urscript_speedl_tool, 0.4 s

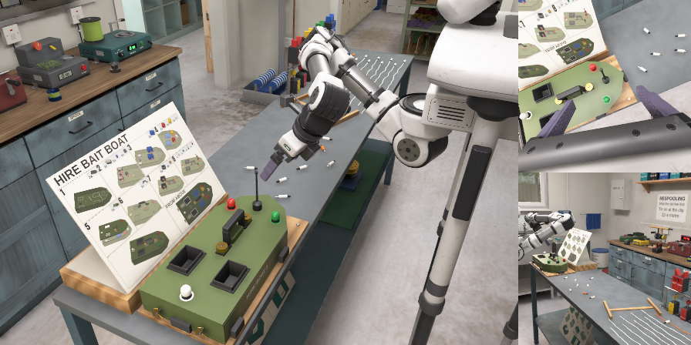R 41 544 869, -41 85 33, 62 0 78, 110. Base. Camera 790, -1 55 84, 100 2 0

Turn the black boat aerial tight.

halt
